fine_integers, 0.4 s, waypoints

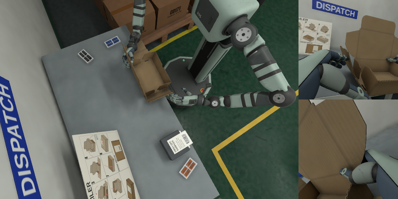R 538 -31 74, 5 100 -7, 100 -4 5, 0, tips 18 41 102, 20 50 105, 5 49 105, -10 47 102. L 383 244 99, 26 -87 -42, -95 -14 -29, 81, tips 12 7 104, 18 -89 104, 3 -86 105, -11 -87 102. Base. Camera 691 459 977, -16 -26 -95, -89 45 3
53771,-3146,7421,-12727,-12816,-12449,0,1828,4095,10226,2013,5040,10490,454,4860,10505,-991,4731,10163,38298,24429,9861,15891,-16470,13028,8060,1214,706,10428,1779,-8901,10426,322,-8589,10517,-1074,-8654,10244,0,0,0

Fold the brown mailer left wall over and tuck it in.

53459,-3130,6450,-12857,-12780,-12175,0,1712,7106,8118,1602,2851,9393,429,3628,9889,-965,4334,9990,39456,18794,10173,15249,-18119,16560,8009,1314,1061,10340,1863,-9317,10247,323,-9016,10515,-1069,-8923,10240,3,3,-1
